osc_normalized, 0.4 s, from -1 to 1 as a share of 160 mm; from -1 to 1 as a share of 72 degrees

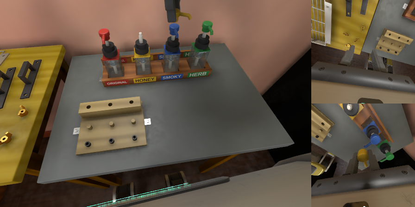R 480 -135 1042, -12 -18 -98, 84 -54 0, 26. L 350 300 1072, 0 0 -100, 3 -100 0, 45. Base. Head -11 56. Camera 110 -14 1212, 55 -11 -83, -20 -98 0

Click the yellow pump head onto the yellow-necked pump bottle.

[0.173, 0.320, -0.061, 0.000, -0.005, -0.514, 0.99, 0.000, 0.000, 0.000, 0.000, 0.000, 0.000, 0.18, 0.000, 0.000, 0.000, 0.000, 0.000]
